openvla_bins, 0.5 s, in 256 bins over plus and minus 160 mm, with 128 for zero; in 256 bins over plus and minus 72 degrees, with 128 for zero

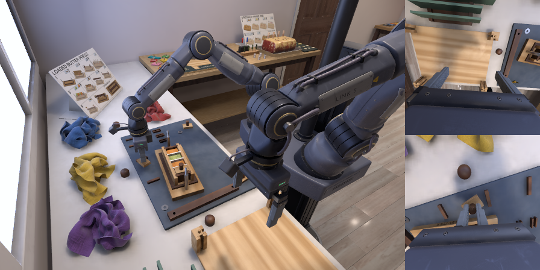R -237 89 940, -2 81 58, -29 -56 77, 16. L 114 145 526, -2 81 58, -48 -52 71, 110. Base. Camera 1486, 2 -81 -58

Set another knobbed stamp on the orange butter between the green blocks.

174 102 92 126 83 97 0 128 128 128 128 128 128 255 128 128 128
